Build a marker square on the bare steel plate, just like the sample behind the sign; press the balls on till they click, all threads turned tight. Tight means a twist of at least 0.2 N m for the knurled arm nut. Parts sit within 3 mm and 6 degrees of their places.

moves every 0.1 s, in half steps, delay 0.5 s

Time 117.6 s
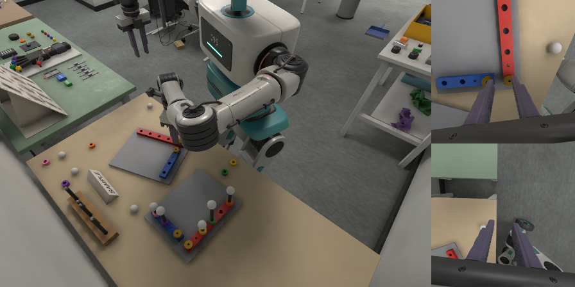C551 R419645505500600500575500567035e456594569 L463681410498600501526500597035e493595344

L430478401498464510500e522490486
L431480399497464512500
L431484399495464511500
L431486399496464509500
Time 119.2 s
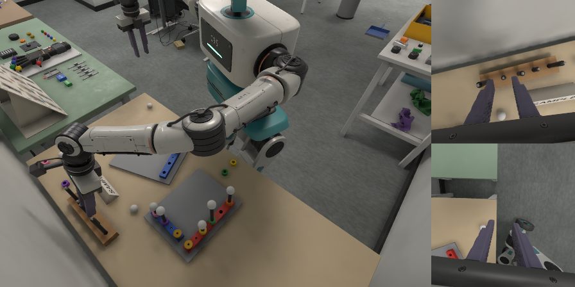C551 R419645505500600500575500566035e456595569 L408668329479596480432500573035e497593340

hold
hold
L499514502
L499528502
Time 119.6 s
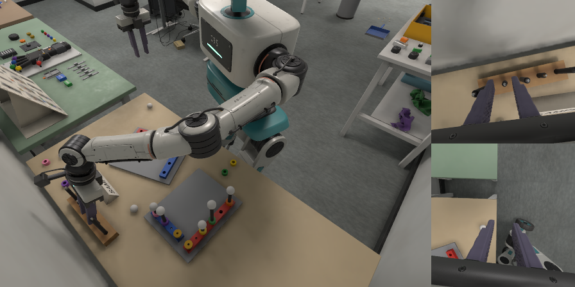C551 R419645505500600500575500567035e456595569 L406676327479595478430500571035e494598342

L499540502
L500546500
L500544500
L500536500
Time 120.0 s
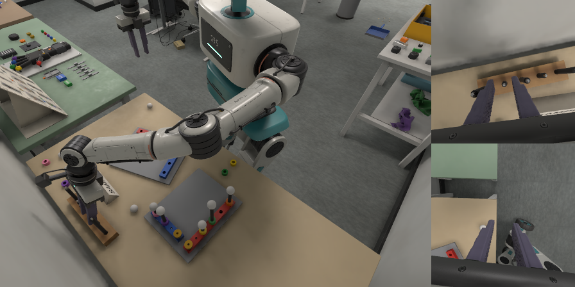C551 R419645505500600500575500567035e456595569 L406677327478595478430500571035e495599342

L500520500
hold
hold
L500498500500500500465
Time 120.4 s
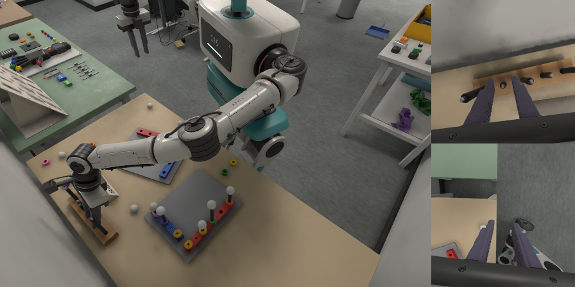C551 R419645505500600500575500567035e456595569 L406686327478595478430500571035e494603344

hold
hold
hold
hold
hold
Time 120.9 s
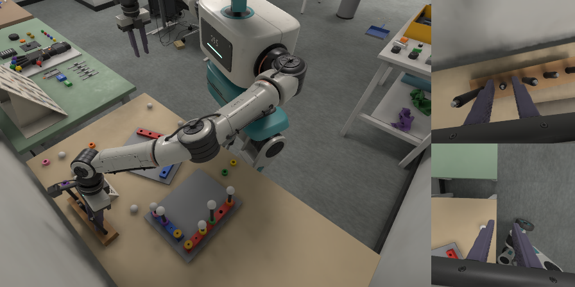C551 R419645505500600500575500567035e456595569 L406690327478595478430500571035e493606345

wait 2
L500486500
L500468500
L502450505
L508440517
L522440540500496500500
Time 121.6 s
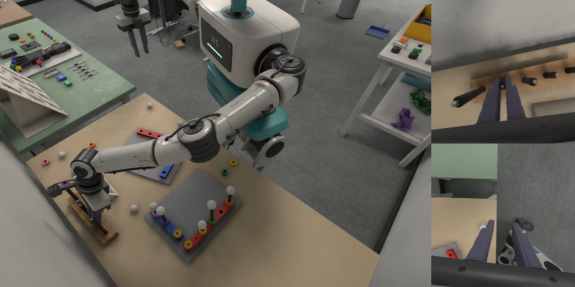C551 R419645505500600500575500566035e456595569 L406690327478595478430500571010e493606345

L535450570501494498500e522452479
L545462592501492498500e520454485
L553470604501490498500
L558482611501490498500
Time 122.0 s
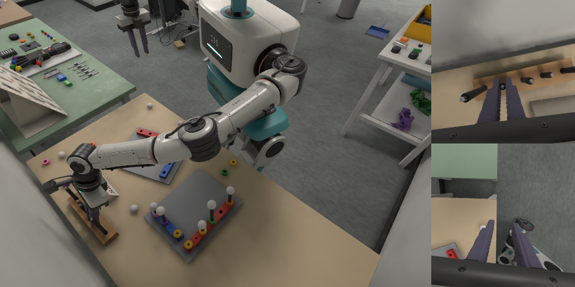C551 R419645505500600500575500567035e456595569 L406683328478595478430500571010e494602343

L557486613501490498500
L557492615501490498500
L556498616501490498500
L557502615503490499500
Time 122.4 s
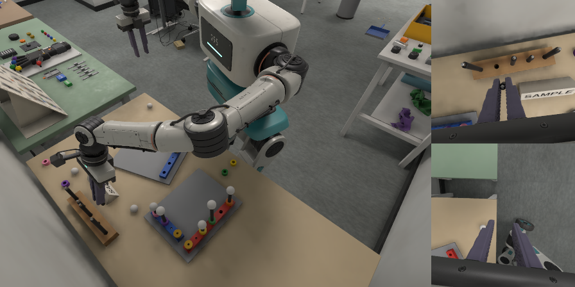C551 R418645505500600500575500566035e456594569 L411672339478595477428500569010e498592338

L555506614503490499500
L555510614501490498500
L555516614501490498500
L555524609501490498500e456506566
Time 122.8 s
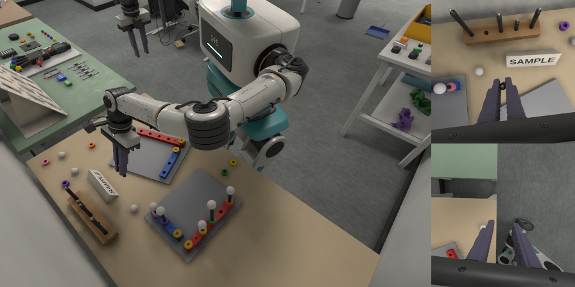C551 R419645505500600500575500566035e456595569 L425668366480595475422500563010e498587340

L553530604500490500500e458516567
L543536587502492501500e465526559
L533542565
L519538537501498498500
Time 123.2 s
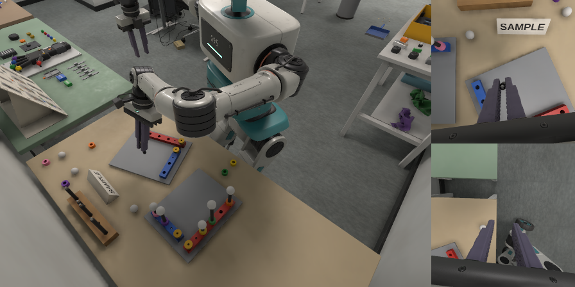C551 R419645505500600500575500566035e456595569 L438669391482595474417500556010e490586348

L506528516500498500500
L502516505
hold
hold
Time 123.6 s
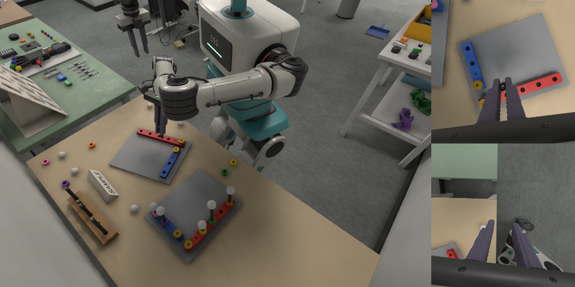C551 R418645505500600500575500566035e456594569 L449675413484595473414500550010e481590363

hold
L502504501501500498500
L501510503
L502512501
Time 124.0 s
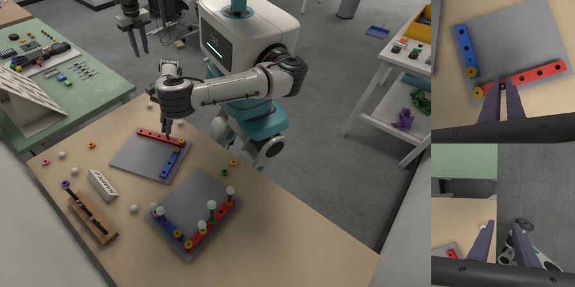C551 R419645505500600500575500567035e456594569 L452682419485595473413500549010e479594368

L500510500
L497508497502500501500
L497510497
L501512498
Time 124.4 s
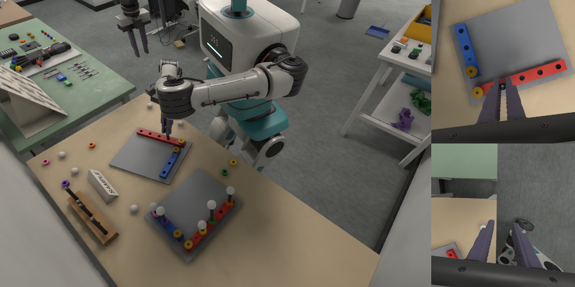C551 R419645505500600500575500567035e456594569 L452683419485595473413500549010e479594368

L502516501
L500516500
L500514500
L500510500
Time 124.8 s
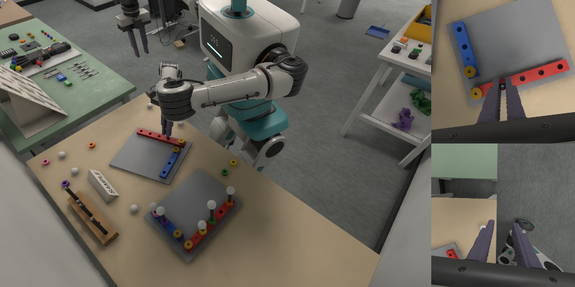C551 R419645505500600500575500566035e456594569 L452685418485595474413500549010e479595367

hold
hold
L500502500500500500516
hold
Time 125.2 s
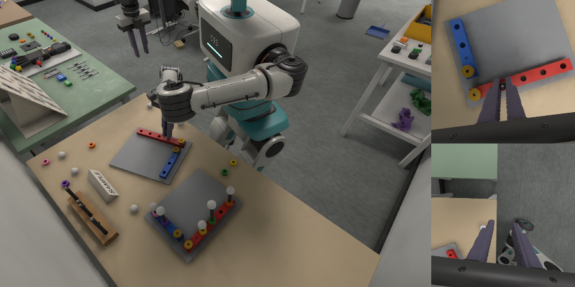C551 R419645505500600500575500566035e456594569 L452688419485595474413500549010e479597368

hold
hold
hold
hold
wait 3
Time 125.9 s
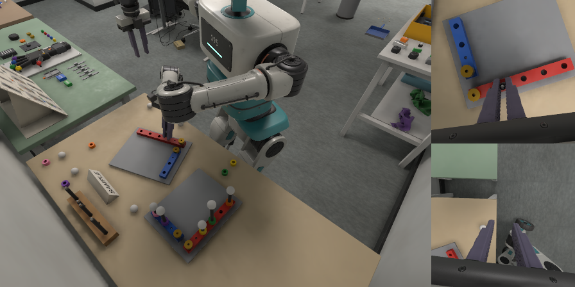C551 R419645505500600500575500567035e456594569 L452689419485595474413500549012e479598368

hold
hold
L500484500
L500466500
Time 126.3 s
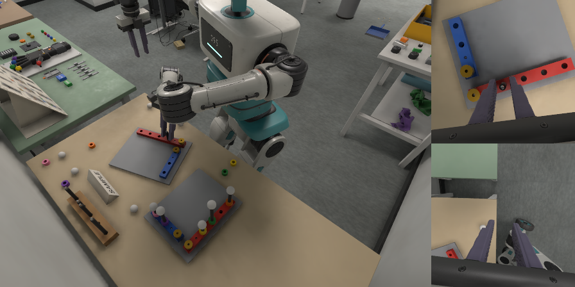C551 R419645505500600500575500566035e456594569 L452689419485595474413500549026e479598368

L500442500
L497426497500498500509
L489434480503486497500
L477448457507472494500
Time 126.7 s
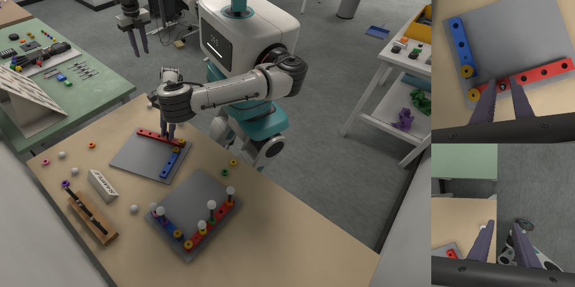C551 R419645505500600500575500567035e456594569 L452689418485595474413500549026e479598368

L460458432513452495500
L447466411519436495500
L441472402521428498500
L437478400522426501500
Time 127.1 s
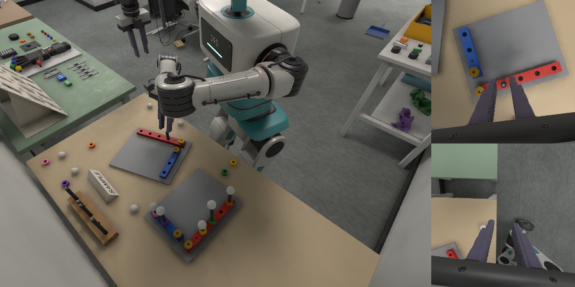C551 R419645505500600500575500567035e456594569 L451675418486596474412500548026e480591366

L435484399523424503500
L433488398521424507500
L430490397519426511500
L428492396518426514500
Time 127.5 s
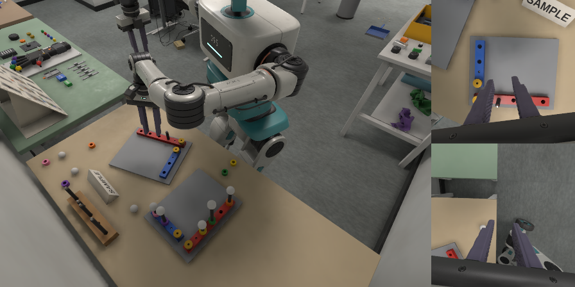C551 R419645505500600500575500566035e456594569 L442666401498598483400500509035e486588355

L426496395514424517500
L424498394512424518500
L423502392511426520500
L424508394507428523500
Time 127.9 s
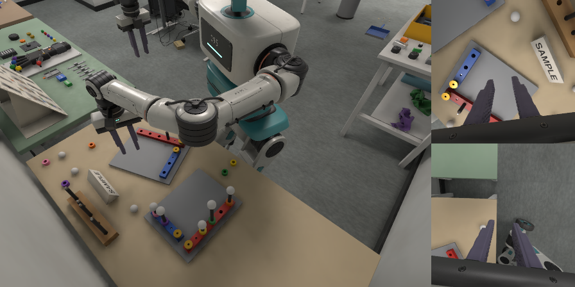C551 R419645505500600500575500567035e456594569 L427663379501600500412501452035e492591345

L436518408502436521500
L449524427500450515500
L466524454498470510500
L480522480497486507500
